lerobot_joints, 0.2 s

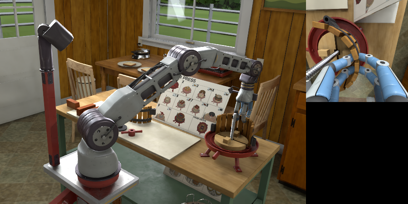R joints 22 52 53 -1 77 -23, 964 -272 171, -5 -1 -100, 100 3 -5, 2, tips 18 -9 146, 18 8 145, -18 8 145, -18 -11 146. Torso joints 371. Base. Camera -370 -794 759, 73 59 -36, 64 -77 4
{"j1.pos": 21.7, "j2.pos": 51.9, "j3.pos": 53.2, "j4.pos": -1.4, "j5.pos": 77.4, "j6.pos": -22.9, "grip.pos": 1, "thumb_x.pos": 18.2, "thumb_y.pos": -9.2, "thumb_z.pos": 145.9, "index_x.pos": 18.4, "index_y.pos": 8.4, "index_z.pos": 145.3, "middle_x.pos": -18.4, "middle_y.pos": 7.6, "middle_z.pos": 145.4, "ring_x.pos": -18.4, "ring_y.pos": -11.5, "ring_z.pos": 146.1, "t1.pos": 370.8, "forward.pos": 0.0, "left.pos": 0.0, "turn_left.pos": 0.0}

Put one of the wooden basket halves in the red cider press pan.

{"j1.pos": 21.8, "j2.pos": 51.3, "j3.pos": 55.1, "j4.pos": -1.2, "j5.pos": 75.8, "j6.pos": -23.3, "grip.pos": 0, "thumb_x.pos": 19.1, "thumb_y.pos": 20.7, "thumb_z.pos": 126.0, "index_x.pos": 17.4, "index_y.pos": -28.7, "index_z.pos": 120.3, "middle_x.pos": -19.4, "middle_y.pos": -32.5, "middle_z.pos": 115.4, "ring_x.pos": -19.4, "ring_y.pos": 30.5, "ring_z.pos": 116.1, "t1.pos": 370.8, "forward.pos": 0.0, "left.pos": 0.2, "turn_left.pos": 0.0}
